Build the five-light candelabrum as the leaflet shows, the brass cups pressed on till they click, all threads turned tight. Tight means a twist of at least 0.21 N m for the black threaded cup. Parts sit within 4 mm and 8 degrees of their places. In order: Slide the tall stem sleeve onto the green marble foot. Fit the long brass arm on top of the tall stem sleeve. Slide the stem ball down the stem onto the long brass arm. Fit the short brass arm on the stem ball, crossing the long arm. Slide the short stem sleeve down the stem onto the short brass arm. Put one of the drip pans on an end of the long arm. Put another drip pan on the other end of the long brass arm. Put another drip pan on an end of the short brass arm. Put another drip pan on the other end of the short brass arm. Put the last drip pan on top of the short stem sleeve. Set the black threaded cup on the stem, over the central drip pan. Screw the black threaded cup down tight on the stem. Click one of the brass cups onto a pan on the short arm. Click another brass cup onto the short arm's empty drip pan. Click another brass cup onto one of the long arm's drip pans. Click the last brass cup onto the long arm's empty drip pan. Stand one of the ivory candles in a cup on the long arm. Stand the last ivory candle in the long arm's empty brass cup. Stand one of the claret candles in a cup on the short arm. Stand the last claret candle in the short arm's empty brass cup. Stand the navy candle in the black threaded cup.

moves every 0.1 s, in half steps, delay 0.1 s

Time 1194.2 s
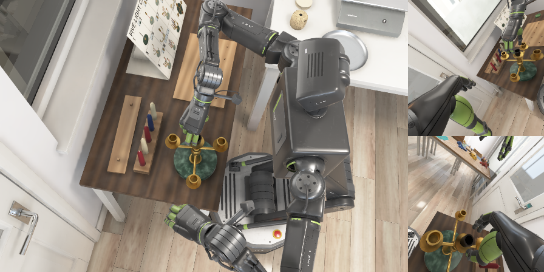C566 R506796383500600500453500412044t515518624i524576626m506576625r490541566l479539560e521762480 L505762301500600501576500435096t515512623i521394624m504394625r487393622l472396602e566762249

R426502513500536500500t500503500m500498500
R419512512500538500500t501511498i499495499m500495499r500500498l500500498e493498490
R418512514500538500500t500504499i500497499m500498499r500499500l500500499
R419514515499538502500t500498500i500501500m501500500r500500501l501500500
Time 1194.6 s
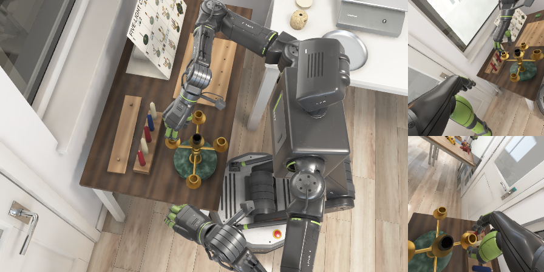C566 R492796385501600500434500425034t515523624i523572625m506572625r490541565l479539559e520761478 L505762301500600501576500435096t515512623i521394624m504394625r487393622l472396602e566762249

R423520513499538502500i501502501
R427528511500538503500m500501501l500500501
R432536512500536503500
R434546511500536500500
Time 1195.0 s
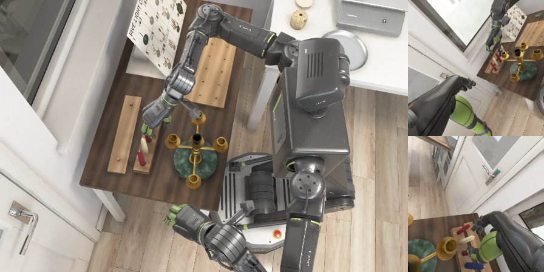C566 R472802387500600500413500450035t515522624i524572626m506572625r490540566l479539560e517764472 L505762301500600501576500435096t515512623i521394624m504394625r487393622l472396602e566762249

R440552511500536500500
R458552509500528503500e491520476
R478544506500516503500e495514486
R490524503499508502500
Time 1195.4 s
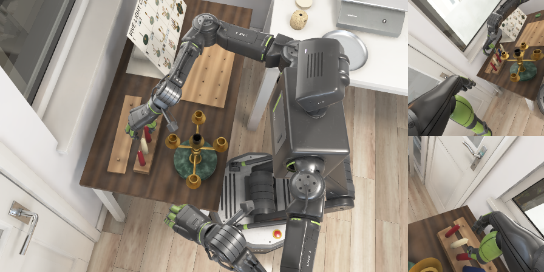C566 R461814389500600500404500472035t515522624i524572626m506572626r490541566l478539560e515769467 L505762301500600501576500435096t515512623i521394624m504394625r487393622l472396602e567762249

hold
hold
hold
R503516502
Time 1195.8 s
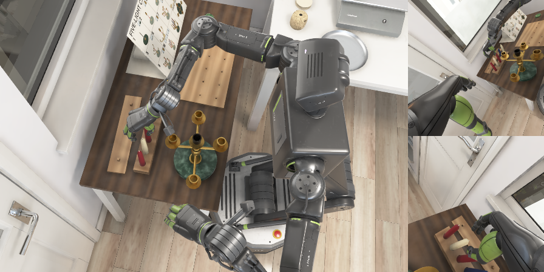C566 R460816389500600500403500474035t515522624i524572626m506572626r490541566l478539560e515769467 L505762301500600501576500435096t515512623i521394624m504394625r487393622l472396602e566763249

R504534501
R502546501
R502546501
R502544501
